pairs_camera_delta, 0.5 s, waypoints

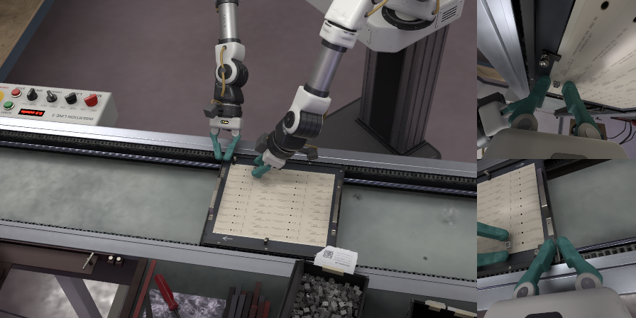R -36 -9 1485, -10 99 0, -98 -10 18, 2. L 48 18 1452, -45 49 75, -19 77 -61, 18. Camera 1191, -7 -65 -76

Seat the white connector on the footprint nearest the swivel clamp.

R: position x=+1 y=+2 z=+3 rotation rx=+0.3 ry=+0.0 rz=-0.1 grip=-2 | L: position x=+0 y=-9 z=-11 grip=+1
